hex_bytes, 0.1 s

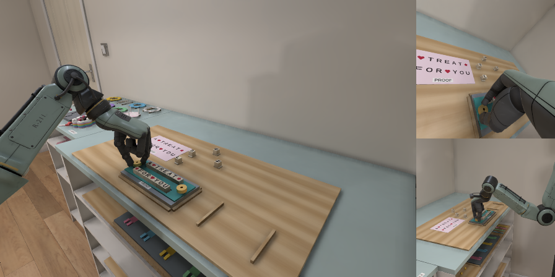R -213 312 570, 0 100 1, 100 -1 9, 7, tips 13 37 148, 21 71 150, 8 54 76, -13 52 67. Base. Camera 1220, 0 40 92, 100 1 0

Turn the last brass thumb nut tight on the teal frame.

8008008007FF8078C2FFF800800800800800800800800800800800800800800800
